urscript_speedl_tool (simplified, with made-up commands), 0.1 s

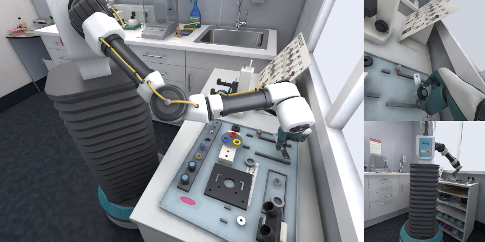R 339 494 450, 1 100 1, 72 -2 70, 19, tips 16 22 124, 15 67 125, 7 45 62, -10 43 56, -22 41 51. Base. Camera 1382, -2 65 76, 100 3 0

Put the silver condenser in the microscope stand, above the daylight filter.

speedl(in_tool([0.001, -0.007, -0.030, -0.07, -0.02, -0.14]), a=5)
rq_move(247)
set_thumb([0.000, 0.000, 0.000])
set_index([0.000, 0.000, 0.000])
set_middle([0.000, 0.000, 0.000])
set_ring([0.000, 0.000, 0.000])
set_little([0.000, 0.000, 0.000])
set_base([0.000, 0.000, 0.00])
